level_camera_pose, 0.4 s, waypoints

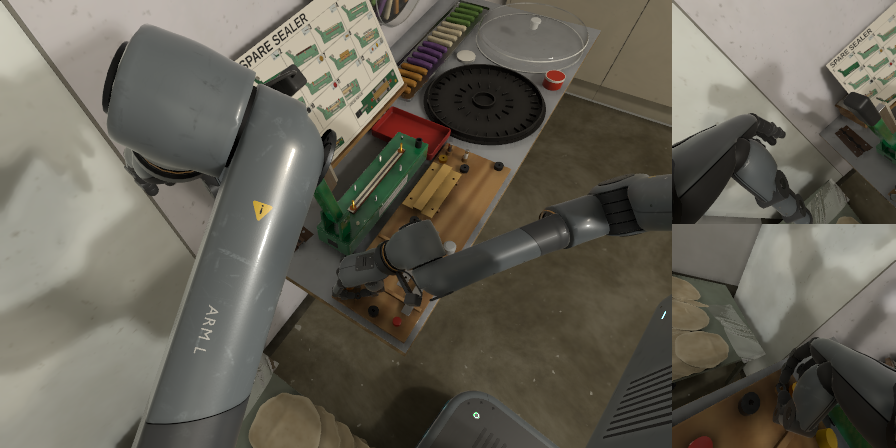R -12 789 348, -3 100 0, -99 -3 10, 2, tips 17 31 107, 25 56 109, 6 44 69, -13 40 60. L -173 349 280, 0 100 0, 74 0 -67, 96, tips 17 13 122, 29 -106 123, 6 -107 125, -18 -107 121. Base. Camera 1660, -6 83 56, 100 7 0
R497697337497600500401497510002t500500500i500500500m500500500r500500500 L457587320500600500574500433096t500500500i500500500m500500500r500500500 B500500500

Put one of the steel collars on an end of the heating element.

R506685351497600499401497513000t501504499i500497498m500501497r500501498
